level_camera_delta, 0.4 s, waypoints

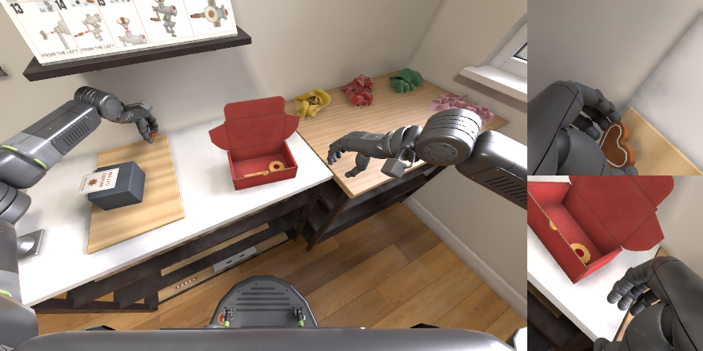R 211 388 318, -7 99 8, -62 -11 78, 40, tips 15 20 125, 21 74 126, 4 74 126, -12 75 122, -27 77 109. L -424 466 540, 0 100 0, 10 0 -99, 50, tips 15 -16 125, 21 -81 125, 4 -80 125, -13 -75 121, -27 -77 109. Base. Camera 536, 0 80 60, 100 0 0

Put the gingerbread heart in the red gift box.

R500500500t500500500i500500500m500500500r500500500l499500500 L616482397502554503485t501490499i500507499m500502500r500500500l500500500 B500500500
